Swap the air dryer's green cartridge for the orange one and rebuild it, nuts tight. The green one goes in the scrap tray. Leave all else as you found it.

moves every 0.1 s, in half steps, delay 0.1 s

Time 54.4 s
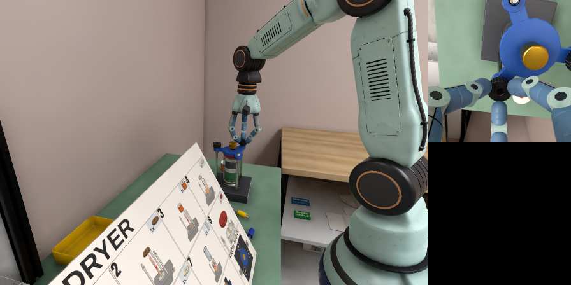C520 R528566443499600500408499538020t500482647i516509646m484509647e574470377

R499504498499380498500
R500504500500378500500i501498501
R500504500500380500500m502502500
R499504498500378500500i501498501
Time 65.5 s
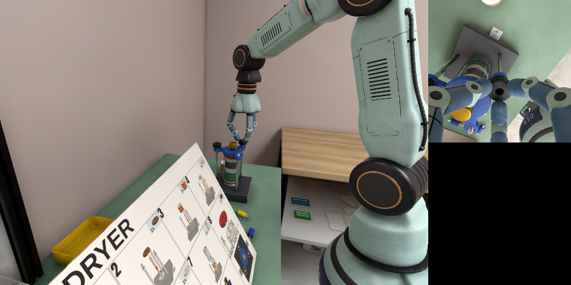C520 R528565443500600500600500495020t500482646i515509646m484508646e574470377

R500506500500378500500
R500506500500380500500i501499501
R500506500500378500500
R500506500499380498500m500501500
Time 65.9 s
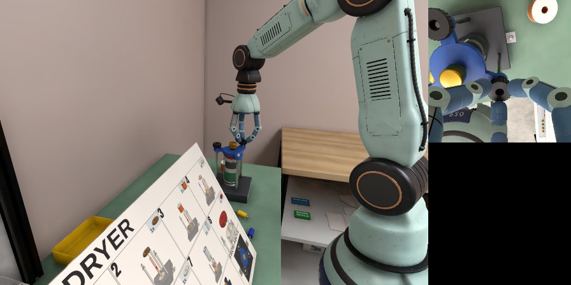C520 R528565443499600501574500567020t500482646i515510646m484509646e574470377

R500506500499380498500i502499501
R500506500500380500500
R500506500500378500500
R500506500499378498500
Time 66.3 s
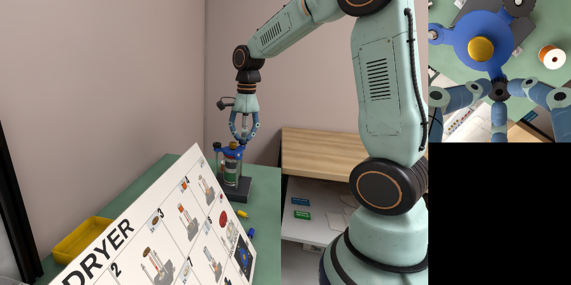C520 R528565443499600501495499600020t500482646i515509646m484509646e574470377

R500506500499380498500t500499501m501502501
R500506500500378500500
R500504500500378500500i502499501
R500506500499378498500
